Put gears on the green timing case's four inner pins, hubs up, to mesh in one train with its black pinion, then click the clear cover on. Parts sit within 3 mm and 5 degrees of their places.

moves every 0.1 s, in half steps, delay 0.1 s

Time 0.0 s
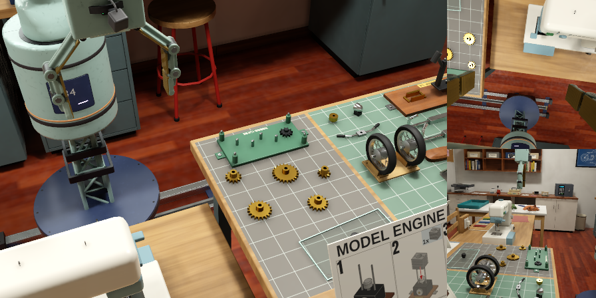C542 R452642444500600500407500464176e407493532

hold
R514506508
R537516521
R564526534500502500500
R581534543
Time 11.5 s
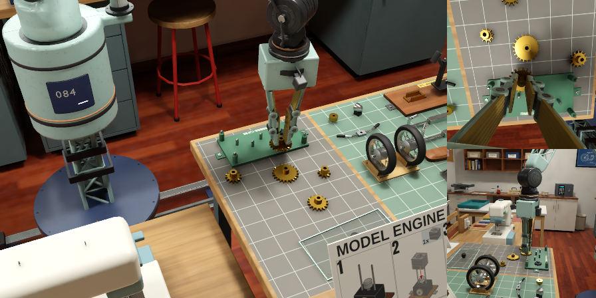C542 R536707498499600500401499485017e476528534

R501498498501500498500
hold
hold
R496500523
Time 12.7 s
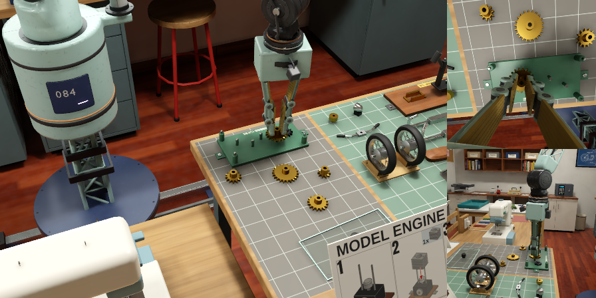C542 R534710509500600500401500487017e477526540

R500528500
R500518500
hold
hold
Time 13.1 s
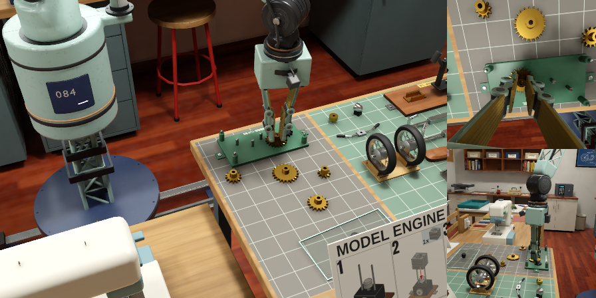C542 R534714509500600500401500487017e480529538

R500500500500500500510
R500500500500500500507
hold
hold
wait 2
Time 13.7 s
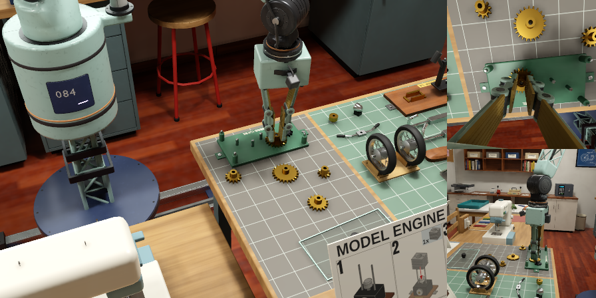C542 R534714509500600500401500487020e480529538

hold
hold
R504486497500500500522
R508460493
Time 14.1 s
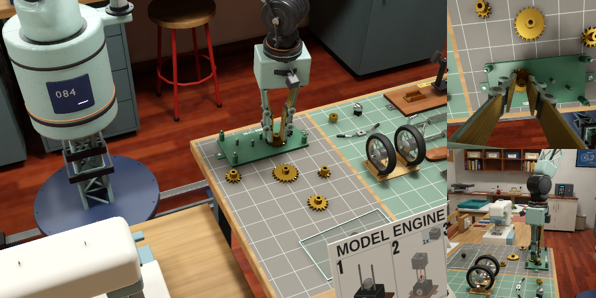C542 R534714509500600500401500487024e480529538

R524448474500498500500
R548460447500496500500
R570484425502496501500
R578496418502496501500
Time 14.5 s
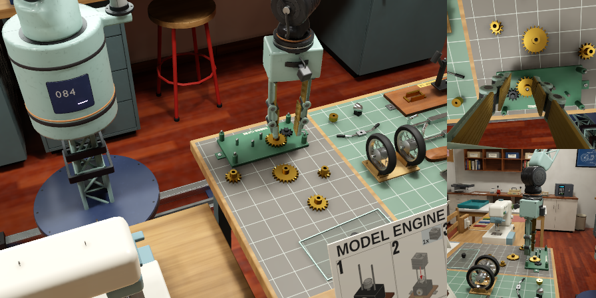C542 R541705501500600500401500485046e477527538

R578502418500496500500
R576504419498496499500
R565510429
R545518452497498496500
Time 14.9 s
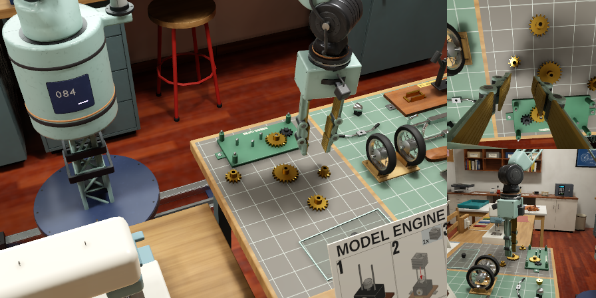C542 R557705484498600501402498482046e484538529

R526518474
R510510490
hold
hold
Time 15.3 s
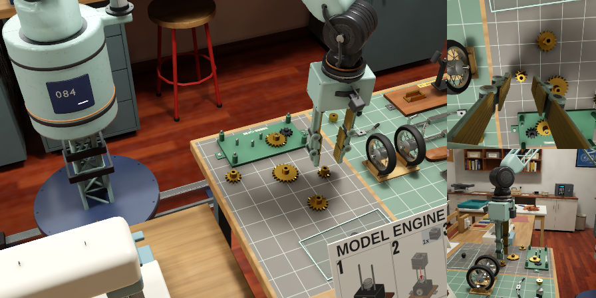C542 R562708479499600501402499482046e487545525

R500502500
hold
R500504500500500500483
R500520500
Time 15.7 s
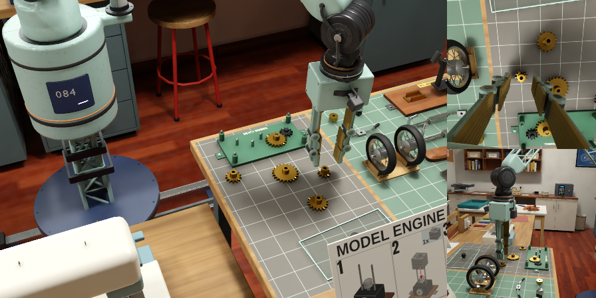C542 R562708479500600500402500482046e487544525

R500540500500498500500
R500546500
R500538500
R500520500
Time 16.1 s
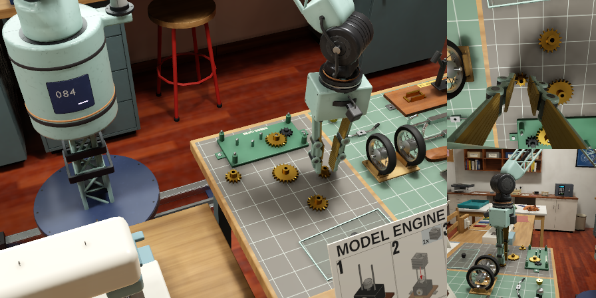C542 R562715479499600501402500481029e489548524

R500506500498500499500
hold
R500498500500500500483
R501500498500500500500
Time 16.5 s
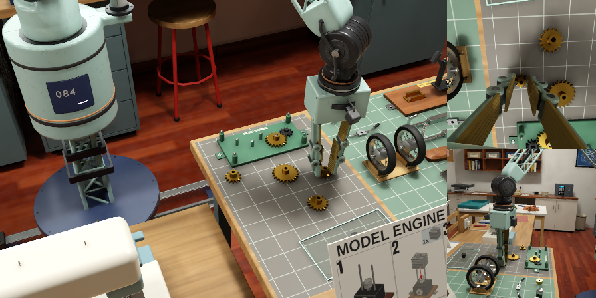C542 R562717480500600500402500481029e490549524

hold
hold
hold
hold
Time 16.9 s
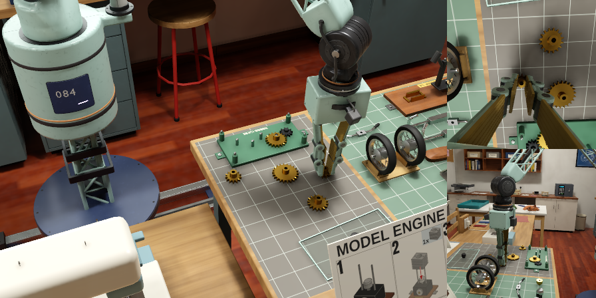C542 R562717479500600500402500481016e490549523

R499496502
R494474506500504500494
R483450513500508500500
R458440534500514500500
R435452555502518501500
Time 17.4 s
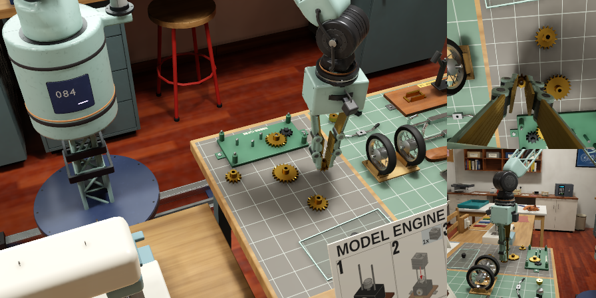C542 R559710481500600499401500485016e488545525

R420472569502522501500
R413488573503522504500
R412500574504524505500
R414500571504522505500
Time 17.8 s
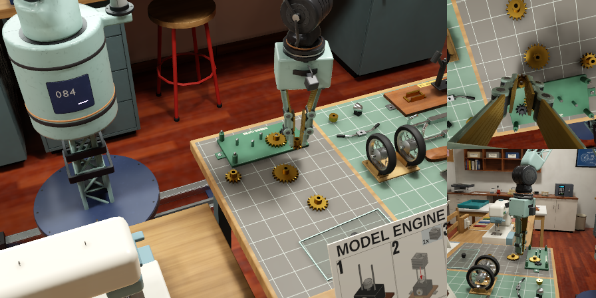C542 R543705495502600499400502500016e478530533

R419502567504522505500
R427506560503518504500
R448512544503512504500
R469514526
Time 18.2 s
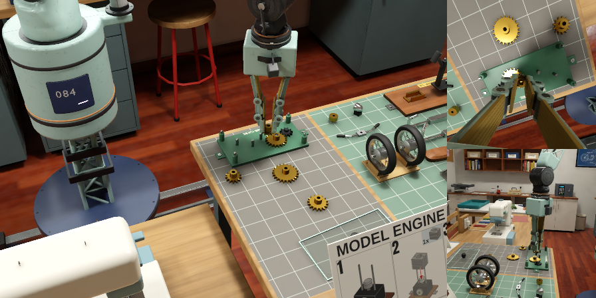C542 R527706509502600499401502515016e472521540

R486512513504502505500
hold
hold
hold
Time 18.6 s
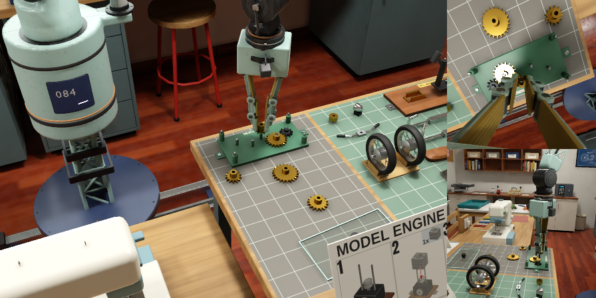C542 R524707511500600500401500516016e472521540

R498502499500510500500
R498506499500520500500
R500516500
R500524500
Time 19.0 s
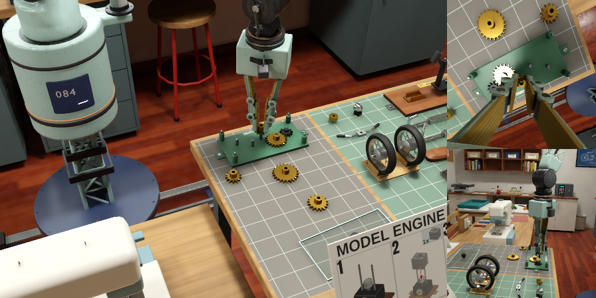C542 R524708511500600500403500525016e472521540

R500530500
R500528500
R500518500498502499500
hold
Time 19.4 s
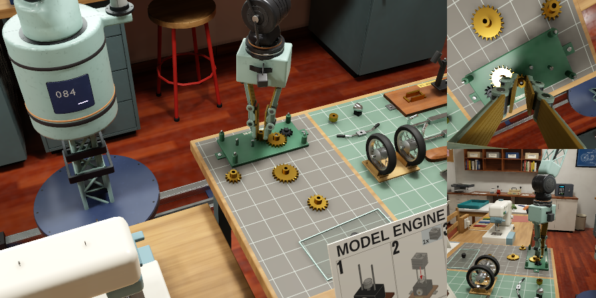C542 R524714511500600500403500525016e475525538

hold
R500500500500500500510
R500500500502500501508
hold
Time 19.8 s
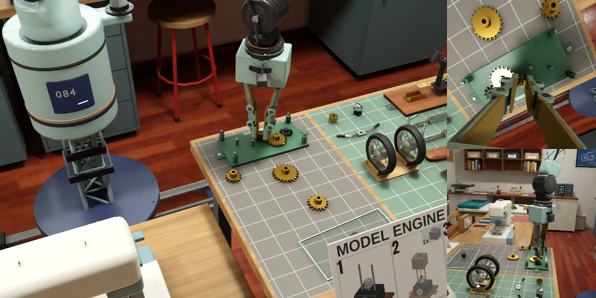C542 R524714511500600500403500526021e476525538

hold
R500496500
R501470498
R505446491500500500522
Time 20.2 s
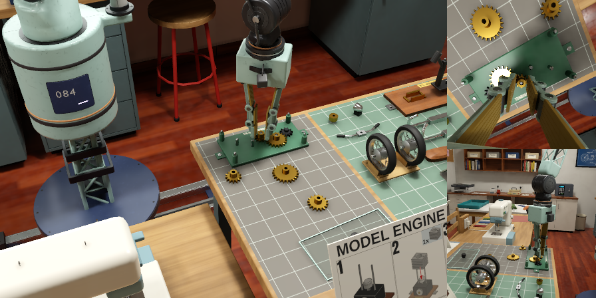C542 R524714511500600500403500526024e476525538

R523450460
R542476422
R555496398
R557498395
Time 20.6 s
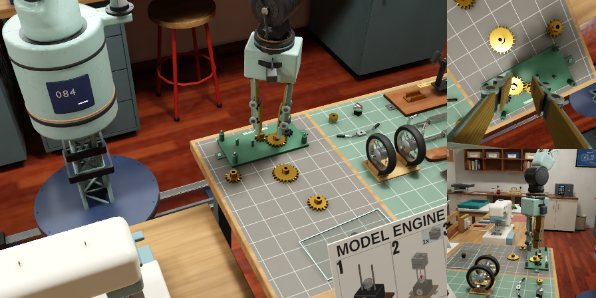C542 R530705500500600501403500526046e472523537

R557502394
R557504394
R557502395
R557502395
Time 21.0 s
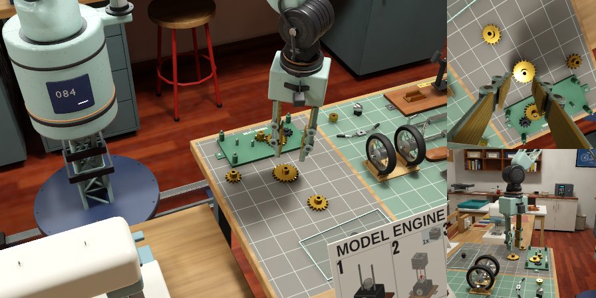C542 R542705479499600502403498526046e476533525

R555504398
R550506404495500497500
R538514429
R522520457
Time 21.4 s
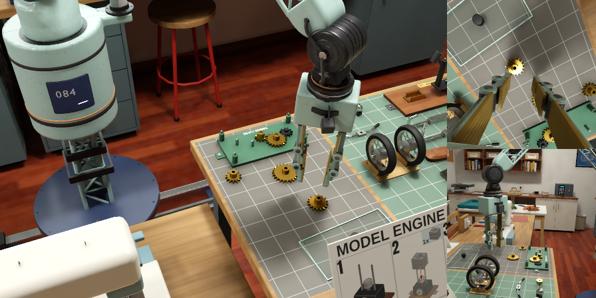C542 R552705459498600502403498526046e480545514

R511516481
R504508493
hold
R500500500
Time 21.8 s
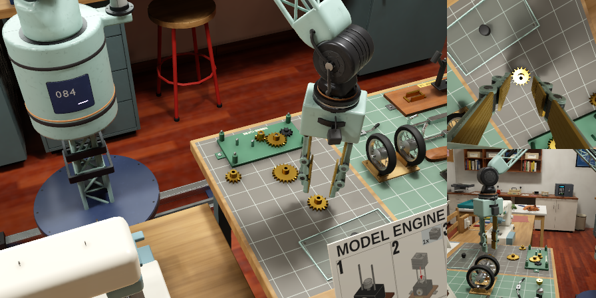C542 R554708455499600501403499526046e482550511

R500504500498500499483
R500520500
R500540500
R500546500
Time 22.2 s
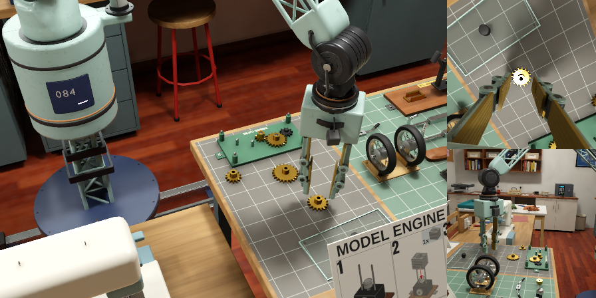C542 R554712455500600500403500526037e483552510

R500538500
R500518500
hold
hold
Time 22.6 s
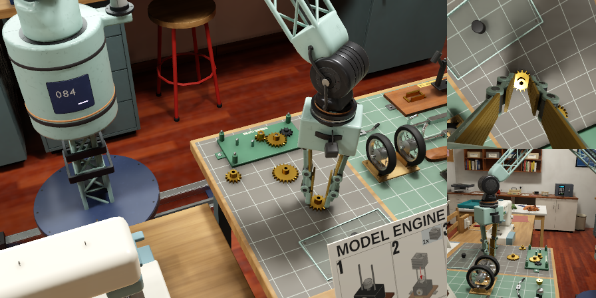C542 R554717455500600500403500526029e484555509

R500500500500500500483
hold
hold
hold
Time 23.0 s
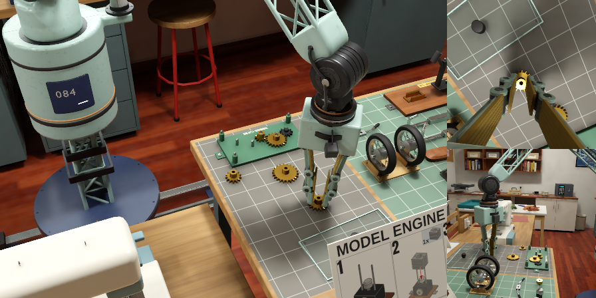C542 R554717455500600500403500526017e484555509

hold
hold
R500494500500500500494
R496472507500498500500
R487448518500496500500
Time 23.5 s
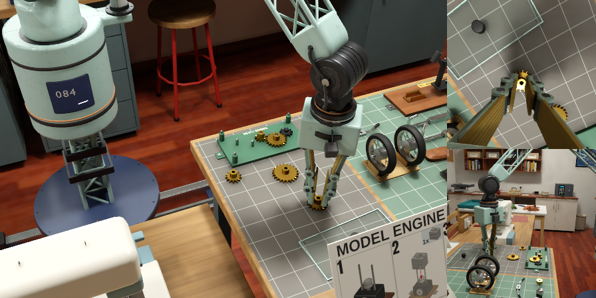C542 R554717455500600500403500526016e484554509

R469440542500494500500
R448452567502492501500
R437472584502492501500
R434486589503492504500
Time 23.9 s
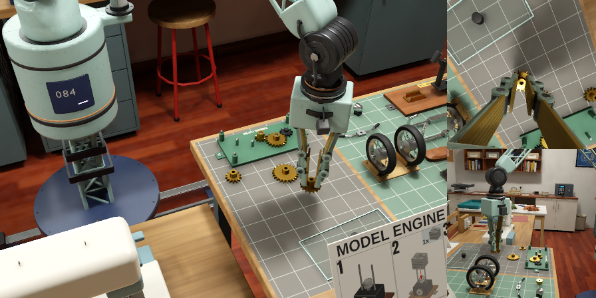C542 R549707463501600499402501522016e478542516

R433498591504490505500
R433500591504490505500
R432498592503490504500
R433500591503490504500
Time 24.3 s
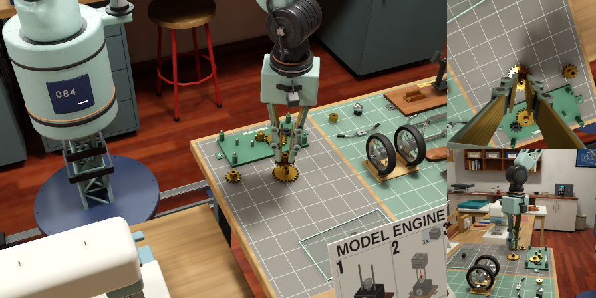C542 R535705482501600499401502515016e472529526

R436504585504492505500
R444506574504492505500
R460510555
R476512535
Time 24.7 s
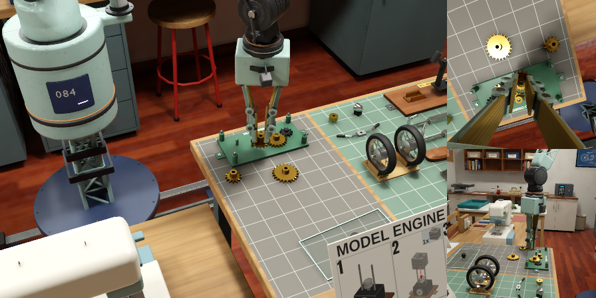C542 R522706499501600498400501509016e468521534

R488510514
hold
R500500500
hold
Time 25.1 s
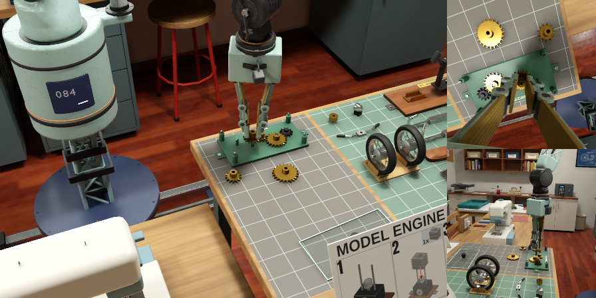C542 R518707504500600500400500508016e469520536

hold
R500502500500496500500
R500508500500492500500
R500516500500492500500
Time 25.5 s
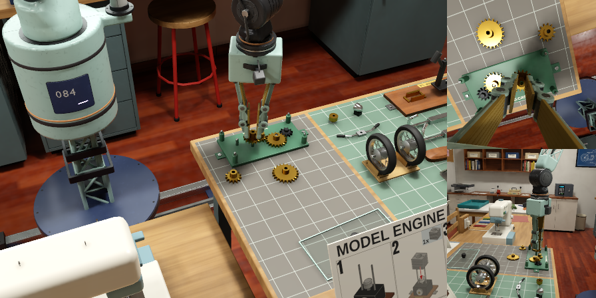C542 R518708504500600500400500507016e469521535

R500524500
R500528500
R498528499
R500516500
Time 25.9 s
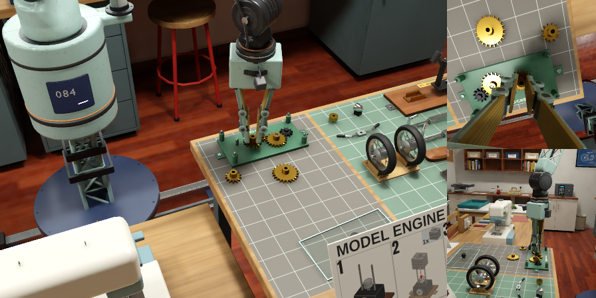C542 R518712504500600500400500503016e471524534

hold
hold
R500502500500500500510
R500500500500500500508
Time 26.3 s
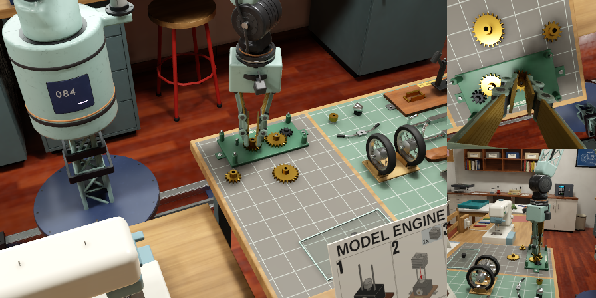C542 R518714504500600500400500503016e473525533

hold
hold
R500488500
R500466500
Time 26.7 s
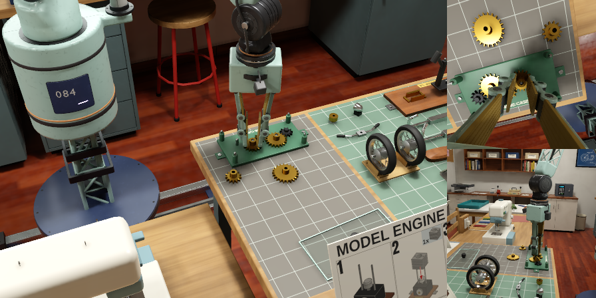C542 R518714504500600500400500503025e473525533

R493452484500502500522
R479458456500506500500
R467476428502510501500
R459490417502514501500
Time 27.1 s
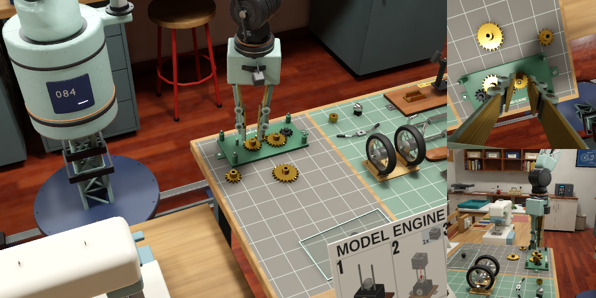C542 R517706500500600499400500505034e467520534

R459500415500516500500
R461502418500514500500
R470506435497510501500
R481514457497508501500
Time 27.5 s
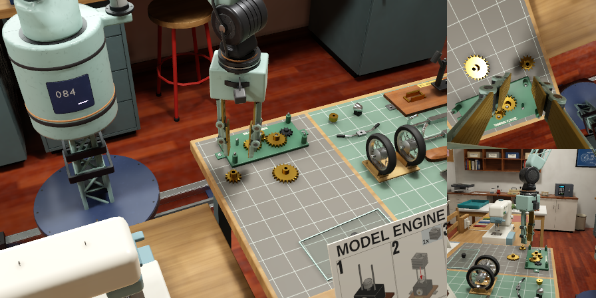C542 R508705483500600501401500515047e460521523

R490516481
R497510494
hold
hold
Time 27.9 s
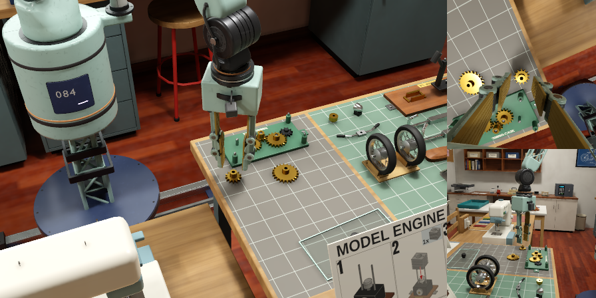C542 R505708477500600501402500519047e459523518

hold
R500520500499500502483
R500540500
R500550500
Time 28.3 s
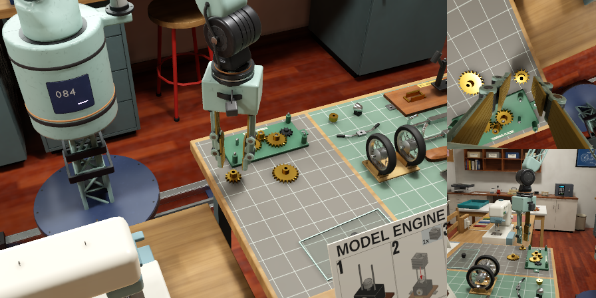C542 R505709477500600500402500519046e460524518

R500536500
R500518500
hold
R499500502
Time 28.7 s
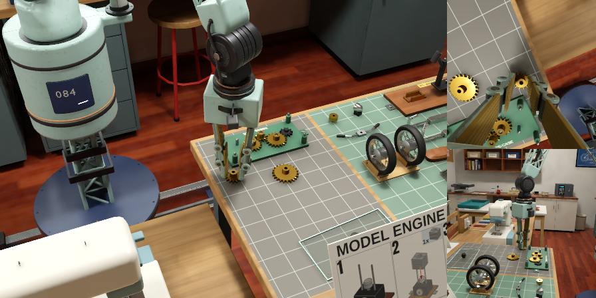C542 R505717477499600500402499519030e463529515

R500500500501500498483
hold
hold
hold
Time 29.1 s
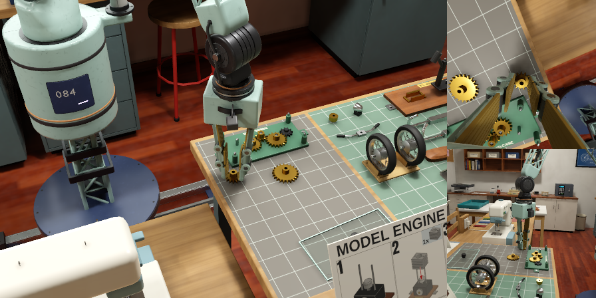C542 R505717477500600500402500519030e463529515

hold
hold
hold
hold
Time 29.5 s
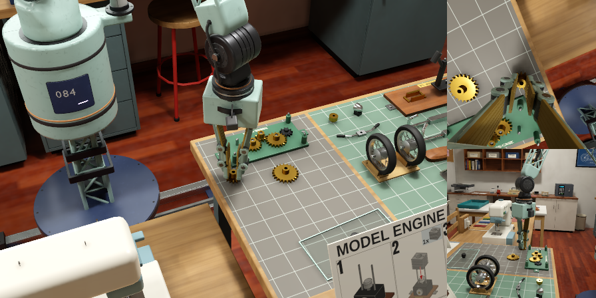C542 R505717477500600500402500519017e463529515

R500496500
R500474500500500500493
R499448502
R500424509499498502504
R502420522499496502500
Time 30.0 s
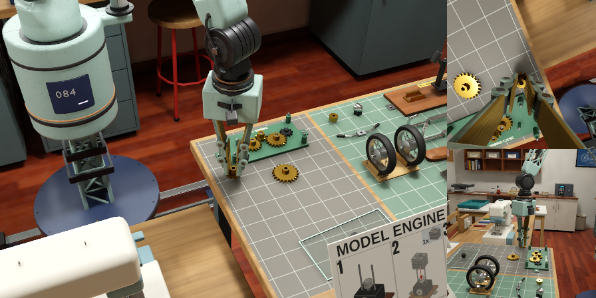C542 R505712477500600500402500519017e461525517

R506444554501494503500
R507474585502494501500
R511498598
R508504599502496501500
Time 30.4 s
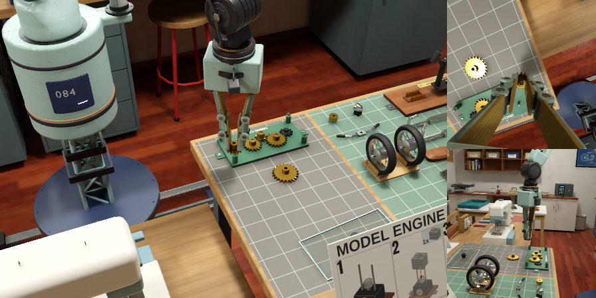C542 R507700487500600499401500515017e457516528

R508516580503494499500
R504532558
R502538529504498500500
R501532510
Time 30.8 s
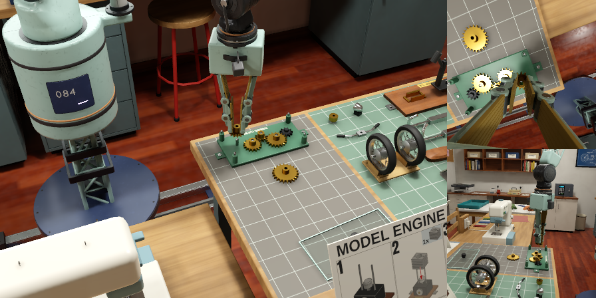C542 R508703504500600498401500512017e461515537

R500516500
R500506500
hold
hold
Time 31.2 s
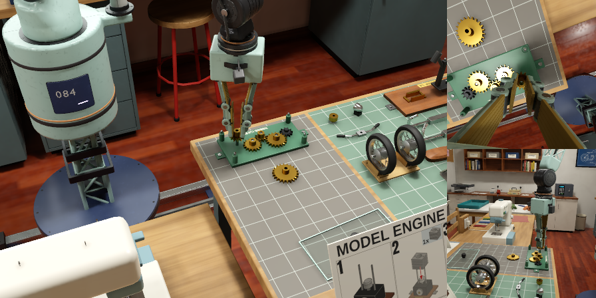C542 R508707506500600500401500512017e464517535

R500502500
R500506500
R500516500
R500524500
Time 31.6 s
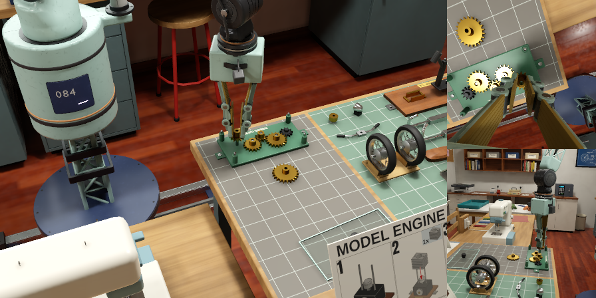C542 R508708506500600500401500512017e465518535

R501530498
R500528500
R500518500
hold
